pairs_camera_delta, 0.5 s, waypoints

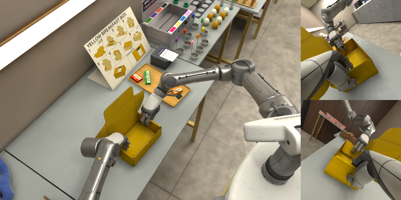R -8 109 1340, -18 76 63, -64 40 -66, 5, tips 18 44 131, 26 64 135, 7 65 136, -11 46 60. L -134 234 1234, 4 57 82, -59 68 -45, 24, tips 15 -31 134, 26 -71 135, 7 -72 135, -11 -46 61. Base. Camera 1969, 0 -62 -78

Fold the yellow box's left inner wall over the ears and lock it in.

R: position x=+2 y=+6 z=+5 rotation rx=-0.4 ry=+0.9 rz=-0.7 grip=-5 thumb thumb_x=-1 thumb_y=+10 thumb_z=-3 index index_x=-1 index_y=-8 index_z=-3 middle middle_x=+0 middle_y=-9 middle_z=-4 ring ring_x=+0 ring_y=+0 ring_z=+1 | L: position x=-1 y=+0 z=+0 rotation rx=+0.0 ry=+0.1 rz=-0.1 grip=-10 thumb thumb_x=+0 thumb_y=-11 thumb_z=-3 index index_x=-1 index_y=+6 index_z=-1 middle middle_x=+0 middle_y=+5 middle_z=-2 ring ring_x=+0 ring_y=+2 ring_z=+5 | base forward=+0 left=+0 turn_left=+0.0
